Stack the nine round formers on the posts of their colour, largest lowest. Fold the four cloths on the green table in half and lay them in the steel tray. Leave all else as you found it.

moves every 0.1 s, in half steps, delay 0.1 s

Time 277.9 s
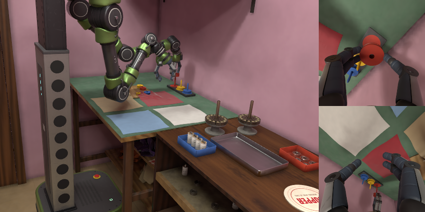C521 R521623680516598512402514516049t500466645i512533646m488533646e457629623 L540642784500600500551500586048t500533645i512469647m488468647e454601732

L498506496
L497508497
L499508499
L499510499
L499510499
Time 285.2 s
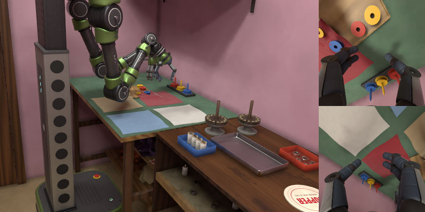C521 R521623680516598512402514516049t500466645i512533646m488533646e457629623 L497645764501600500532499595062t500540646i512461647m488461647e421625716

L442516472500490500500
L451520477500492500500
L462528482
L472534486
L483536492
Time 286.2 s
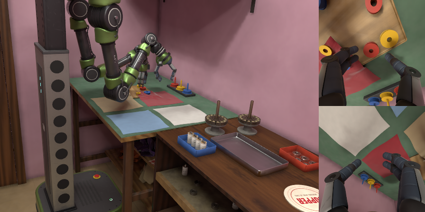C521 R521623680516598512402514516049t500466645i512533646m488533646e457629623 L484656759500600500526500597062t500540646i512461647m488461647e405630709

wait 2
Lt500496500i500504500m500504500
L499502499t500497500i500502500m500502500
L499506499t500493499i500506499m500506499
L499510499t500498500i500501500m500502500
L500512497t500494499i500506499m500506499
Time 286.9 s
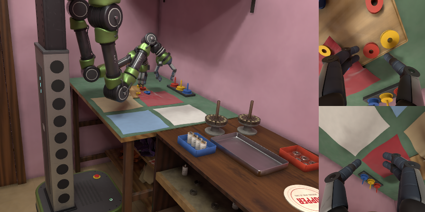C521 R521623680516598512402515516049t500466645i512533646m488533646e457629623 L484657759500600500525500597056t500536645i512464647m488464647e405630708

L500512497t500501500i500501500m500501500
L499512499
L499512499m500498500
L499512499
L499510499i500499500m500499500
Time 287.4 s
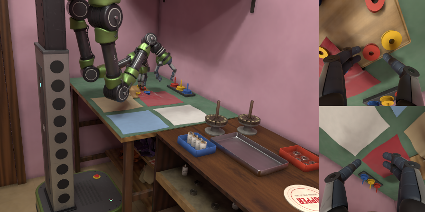C521 R521623680516598512402515516049t500466645i512533646m488533646e457629623 L484660758500600500525500597051t500535645i512467646m488467646e404630708

L499510499
L500508500
L500508500
L499506499
L499504499
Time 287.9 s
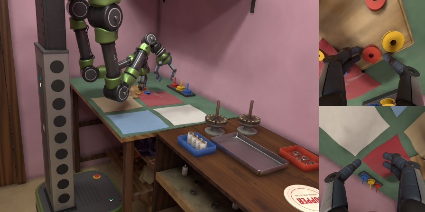C521 R521623680516598512402515516049t500466645i512533646m488533646e457629623 L484663758500600500525500597052t500535645i512466646m488466646e404630708

hold
L499500499
L499500499
hold
hold
Lt500495500i500505500m500505500
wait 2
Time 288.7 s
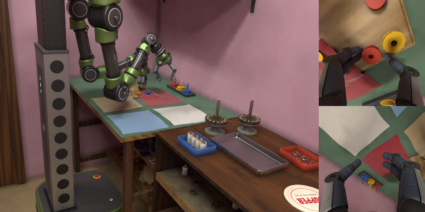C521 R521623680516598512402515516049t500466645i512533646m488533646e457629623 L484663758500600500525500597052t500535645i512466646m488466646e403630708

Lt500496500i500505500m500505500
Lt500496500i500505500m500505500
Lt500496500i500505500m500505500
Lt500501500i500505500m500505500
Lt500497499i500502499m500502499
Lt500492498i500505499m500505499
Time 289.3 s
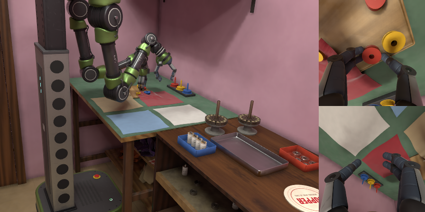C521 R521623680516598512402515516049t500466645i512533646m488533646e457629623 L484663758500600500525500597038t500529645i512474647m488474647e403630708

Lt500485496i500507498m500507498
Li500508498m500508498
Li500510497m500510497
hold
hold
L499490499500502500500
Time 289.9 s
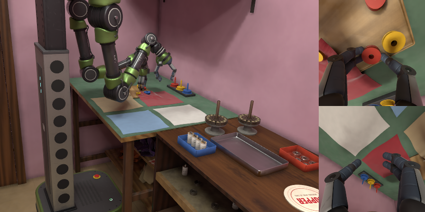C521 R521623680516598512402515516049t500466645i512533646m488533646e457629623 L484663758500600500525500597035t500527645i512475646m488474646e403630708

L499482499500504500500
L499468499500506500500
L500460500500506500500
L506454503500508500500
L513454506500510500500
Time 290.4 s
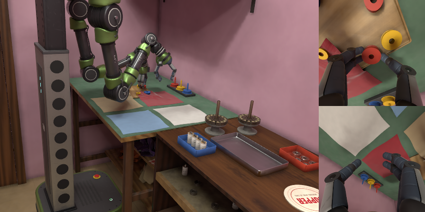C521 R521623680516598512402515516049t500466645i512533646m488533646e457629623 L484659758500600500528500596035t500527645i512475646m488474646e404630708

L523456510500510500500
L533462514500510500500
L546464520500512500500
L558464525500512500500
L567460530500514500500
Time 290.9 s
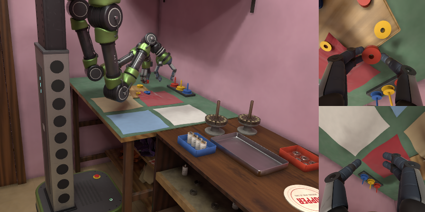C521 R521623680517598512402515516049t500466645i512533646m488533646e457629623 L490651761500600500535500594035t500527645i512475646m488474646e411628711

L575458533500516500500
L578458535500516500500
L581460535501518499500
L581464535501516499500
L583468537501514499500
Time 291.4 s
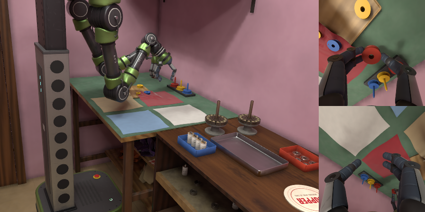C521 R521623680517598512402515516049t500466645i512533646m488533646e457629623 L506642768499600500545501589035t500527645i512475646m488474646e427622719

L584476538
L586484539
L583492537501502499500
L577496534
L567498530
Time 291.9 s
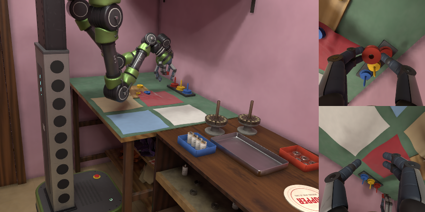C521 R521623680517598512402515516049t500466645i512533646m488533646e457629623 L525638777499600500551501586035t500527645i512475646m488474646e443612727

L558500525
L546500520
L539502516
L528508511
L517514508
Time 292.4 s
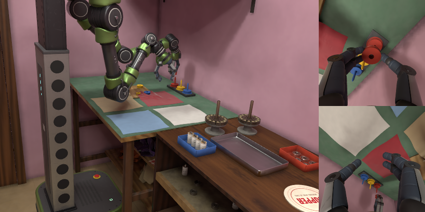C521 R521623680517598512402515516049t500466645i512533646m488533646e457629623 L537638782499600500551500586035t500527645i512475646m488474646e452602731

L510516504
L504514501
hold
hold
hold
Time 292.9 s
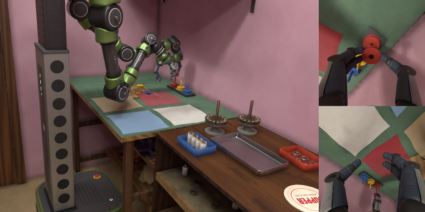C521 R521623680516598512402515516049t500466645i512533646m488533646e457629623 L540642784500600500551500586035t500527645i512475646m488474646e454600732

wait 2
L496502499
L496504499
L494506500
L497506500
L497508500
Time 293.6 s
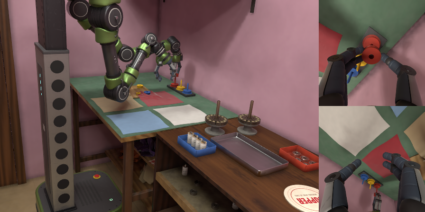C521 R521623680516598512402514516049t500466645i512533646m488533646e457629623 L540643784500600500551500586035t500527645i512475646m488474646e454601732

L499510499
L497510497
L497510497
L499508499
L499510499
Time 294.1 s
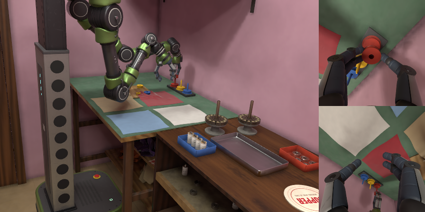C521 R521623680516598512402515516049t500466645i512533646m488533646e457629623 L540645784500600500551500586035t500527645i512475646m488474646e453601732

L499510499
L499510499
L499510499
L499512499
L499512499
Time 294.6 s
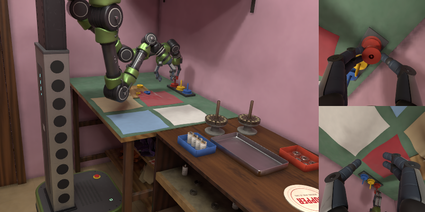C521 R521623680516598512402515516049t500466645i512533646m488533646e457629623 L540648784500600500551500586035t500527645i512475646m488474646e453602731

L499512499
L499510499
L499512499
L499512499
L499512499
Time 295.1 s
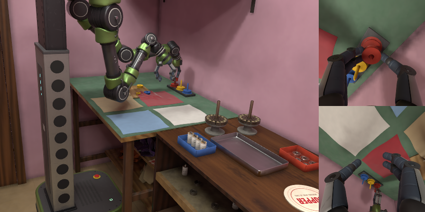C521 R521623680516598512402515516049t500466645i512533646m488533646e457629623 L540651784500600500551500586035t500527645i512475646m488474646e453602731

L497512500
L497512500
L497512497
L497512497
L497512497
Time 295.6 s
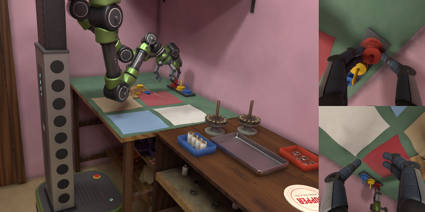C521 R521623680516598512402515516049t500466645i512533646m488533646e457629623 L540654784500600500551500586035t500527645i512475646m488474646e452602731

L499510499
L499508499
L499504499
L499502499
L499502499
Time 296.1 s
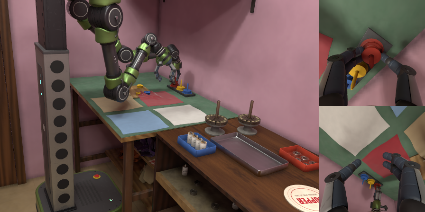C521 R521623680516598512402514516049t500466645i512533646m488533646e457629623 L540656784500600500551500586035t500527645i512475646m488474646e452602731

hold
hold
hold
Lt500494499i500505499m500505499
Lt500499500i500501500m500501500
Lt500502500i500499500m500499500
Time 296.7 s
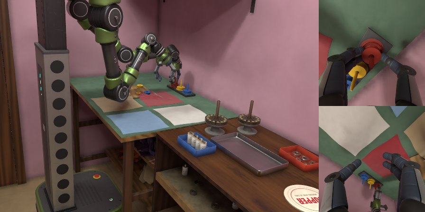C521 R521623680516598512402515516049t500466645i512533646m488533646e457629623 L540657784500600500551500586036t500527645i512474646m488474646e452602731

Lt500503500i500497500m500497500
Lt500503500i500496500m500496500
Lt500506500i500492500m500492500
Li500494500m500494500
hold
Li500498500
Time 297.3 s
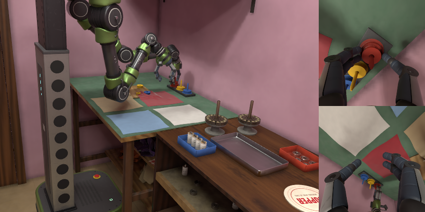C521 R521623680516598512402514516049t500466645i512533646m488533646e457629623 L540657784500600500551500586049t500534645i512467646m488467646e452602731

hold
L499494499
L499486499
L499474499
L499460499
L499448499
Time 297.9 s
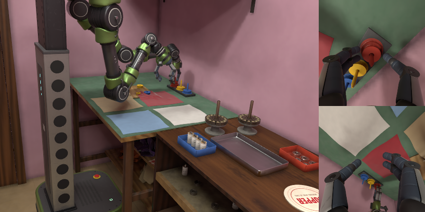C521 R521623680516598512402514516049t500466645i512533646m488533646e457629623 L540655784500600500551500586052t500535645i512466646m488466646e452602731

L499438499
L499436499
L496440499
L491450498
L484462497499498501500
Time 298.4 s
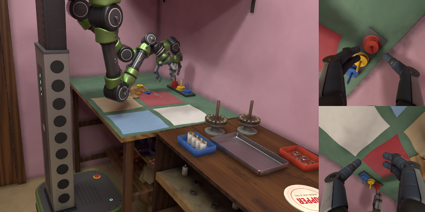C521 R521623680516598512402514516049t500466645i512533646m488533646e457629623 L540642784500600500551499586052t500535645i512466646m488466646e453601732

L476474494499496501500
L464486492500494500500
L451496488500492500500
L438504485500490500500
L426510484500488500500
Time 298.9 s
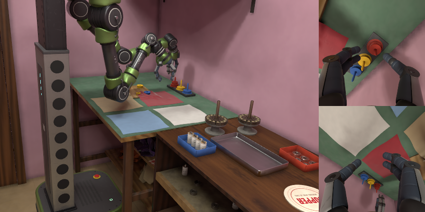C521 R521623680516598512402514516049t500466645i512533646m488533646e457629623 L534638783500600500549500587052t500535645i512466646m488466646e450605731

L413514481499486501500
L404516478499484501500
L398516476499482501500
L395518476500482500500
L392518476501482501500
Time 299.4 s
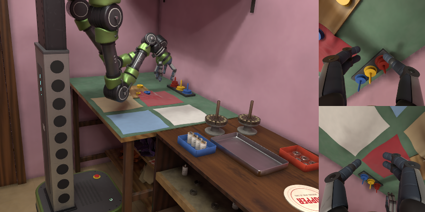C521 R520623680516598512402514516049t500466645i512533646m488533646e457629623 L514641778500600500538500593052t500535645i512466646m488466646e437616726

L394518477500484503500
L397516477499484501500
L404516478499484501500
L412514478499486501500
L424514483499488501500
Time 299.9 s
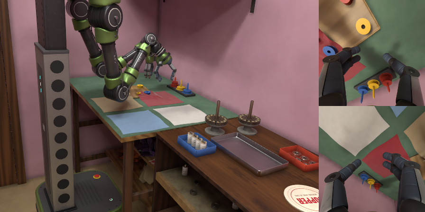C521 R520623680516598512402514516049t500466645i512533646m488533646e457629623 L492645774500600500526500597052t500535645i512466646m488466646e420625719

L435516485499488501500
L448524489500490500500
L461530489
L473536494501496501500
L483536495
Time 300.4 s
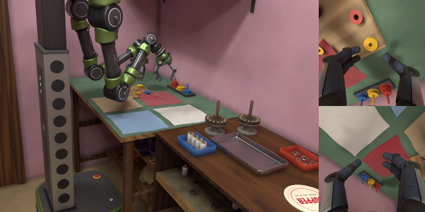C521 R520623680516598512402514516049t500466645i512533646m488533646e457629623 L481649771500600500519500598052t500535645i512466646m488466646e409629713

L491532498
L497526497
L499516499
hold
hold
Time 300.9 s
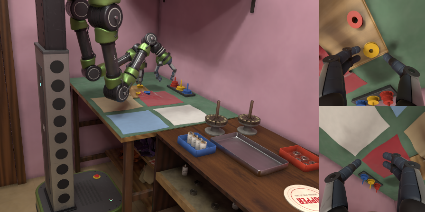C521 R521623680516598512402515516049t500466645i512533646m488533646e457629623 L479656771500600500518500598052t500535645i512466646m488466646e406630711

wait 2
L497504497
L498508496
L498512496
L500512497
L499512499
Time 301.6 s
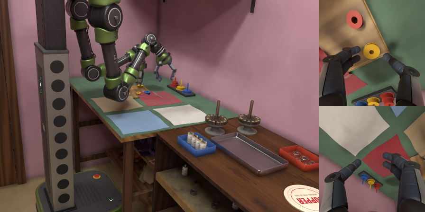C521 R520623680516598512402515516049t500466645i512533646m488533646e457629623 L478658771500600500518500598052t500535645i512466646m488466646e405630711

L499512499
L499512499
L499512499
L499512499
L499512499
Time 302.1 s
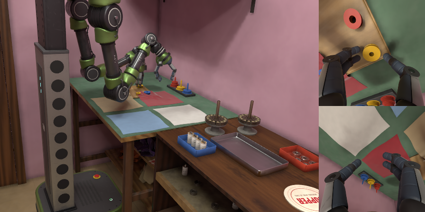C521 R520623680516598512402515516049t500466645i512533646m488533646e457629623 L478661771500600500518500598052t500535645i512466646m488466646e405630710

L499510499
L499508499
L499506499
L499504499
hold
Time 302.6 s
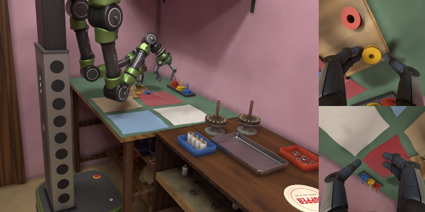C521 R521623680516598512402515516049t500466645i512533646m488533646e457629623 L478663771500600500518500598052t500535645i512466646m488466646e404630710

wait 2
Lt500496500i500505500m500505500
hold
Lt500496500
Lt500496500i500505500m500505500
Lt500496500i500505500m500505500
Lt500496500i500505500m500505500
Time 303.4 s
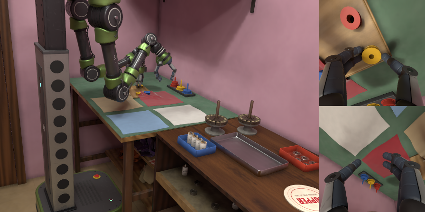C521 R521623680516598512402515516049t500466645i512533646m488533646e457629623 L478663771500600500518500598043t500531645i512471647m488471647e404630710

Lt500501500i500505500m500500501
Lt500499500i500501500m500501500
Lt500494499i500503499m500505499
Lt500488497i500506498m500509497
Li500508498
Lt500489497i500509498m500510498
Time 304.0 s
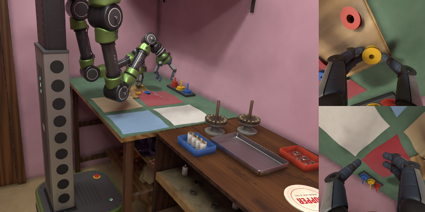C521 R521623680516598512402515516049t500466645i512533646m488533646e457629623 L478663771500600500518500598037t500528645i512475646m488474647e404630710

Lm500510498
hold
Lt500489497
Lt500488497
Li500510497
Lm500511497
hold
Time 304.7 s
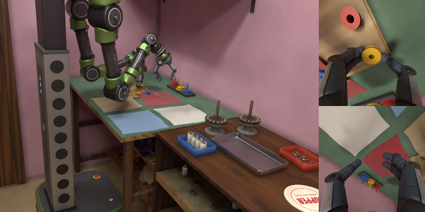C521 R521623680516598512402515516049t500466645i512533646m488533646e457629623 L478663771500600500518500598036t500527645i512475646m488474647e404630710

hold
L499490499500502500500
L499482499
L499468499500506500500
L501460499500508500500
L507454498500508500500
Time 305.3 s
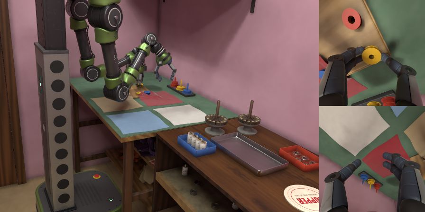C521 R521623680516598512402515516049t500466645i512533646m488533646e457629623 L478661771499600500520500598036t500527645i512475646m488474647e404630710

L515454498500508500500
L527460497500510500500
L538466497499512499500
L552470496499512499500
L566470495500514500500
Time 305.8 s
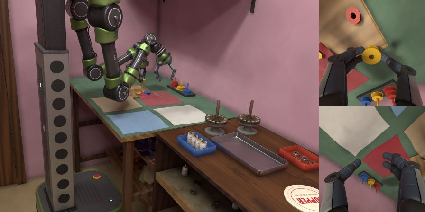C521 R520623680517598512402515516049t500466645i512533646m488533646e457629623 L482652771500600500527500596036t500527645i512475646m488474647e409629713

L579468496500514500500
L586466494500516500500
L592464494501516499500
L592464494501518499500
L592464494500518497500
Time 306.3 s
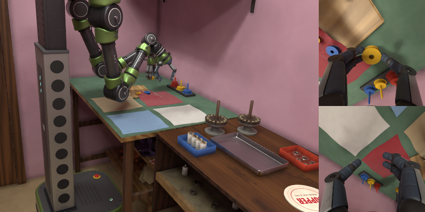C521 R521623680517598512402515516049t500466645i512533646m488533646e457629623 L499646770499600500537501593036t500527645i512475646m488474647e422624718

L592464494499518499500
L595470493499518499500
L596474492501516499500
L596480492501510499500
L596486492
